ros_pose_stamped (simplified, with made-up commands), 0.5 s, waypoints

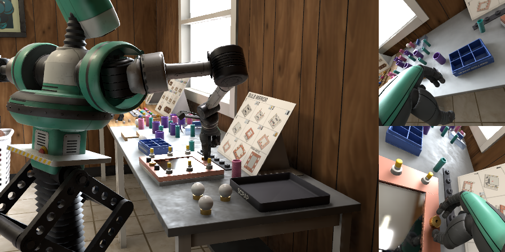R 531 -109 816, 0 -2 -100, 78 62 -1, 31, tips 15 23 124, 24 70 125, 6 70 125, -10 40 66, -21 39 60. L 441 358 915, 1 0 -100, -98 17 -1, 61, tips 15 -9 125, 24 -85 125, 6 -84 125, -10 -41 66, -21 -39 60. Base. Camera -628 -1108 1222, 72 67 -19, 68 -73 -1
right_pose: {position: {x: 0.5306, y: -0.1086, z: 0.8157}, orientation: {x: 0.434, y: 0.901, z: -0.007, w: 0.006}}
right_gripper: {position: 0.0314}
right_thumb: {thumb_x: 0.0149, thumb_y: 0.0233, thumb_z: 0.1238}
right_index: {index_x: 0.0241, index_y: 0.0696, index_z: 0.1254}
right_middle: {middle_x: 0.0059, middle_y: 0.0698, middle_z: 0.1250}
right_ring: {ring_x: -0.0096, ring_y: 0.0403, ring_z: 0.0657}
right_little: {little_x: -0.0213, little_y: 0.0390, little_z: 0.0598}
left_pose: {position: {x: 0.4407, y: 0.3575, z: 0.9148}, orientation: {x: -0.643, y: 0.766, z: -0.004, w: 0.002}}
left_gripper: {position: 0.0609}
left_thumb: {thumb_x: 0.0150, thumb_y: -0.0086, thumb_z: 0.1245}
left_index: {index_x: 0.0236, index_y: -0.0846, index_z: 0.1254}
left_middle: {middle_x: 0.0058, middle_y: -0.0844, middle_z: 0.1252}
left_ring: {ring_x: -0.0099, ring_y: -0.0405, ring_z: 0.0658}
left_little: {little_x: -0.0211, little_y: -0.0387, little_z: 0.0599}
base: {forward: 0.0000, left: 0.0000, turn_left: 0.000}

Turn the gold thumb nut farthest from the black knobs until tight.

right_pose: {position: {x: 0.5323, y: -0.1074, z: 0.8172}, orientation: {x: 0.168, y: 0.986, z: -0.004, w: 0.003}}
right_gripper: {position: 0.0313}
right_thumb: {thumb_x: 0.0148, thumb_y: 0.0236, thumb_z: 0.1238}
right_middle: {middle_x: 0.0058, middle_y: 0.0698, middle_z: 0.1249}
right_little: {little_x: -0.0208, little_y: 0.0386, little_z: 0.0600}
left_pose: {position: {x: 0.4407, y: 0.3575, z: 0.9151}, orientation: {x: -0.643, y: 0.766, z: -0.004, w: 0.002}}
left_thumb: {thumb_x: 0.0149, thumb_y: -0.0088, thumb_z: 0.1245}
left_index: {index_x: 0.0236, index_y: -0.0854, index_z: 0.1254}
left_middle: {middle_x: 0.0056, middle_y: -0.0852, middle_z: 0.1255}
left_ring: {ring_x: -0.0100, ring_y: -0.0406, ring_z: 0.0658}
left_little: {little_x: -0.0208, little_y: -0.0386, little_z: 0.0600}
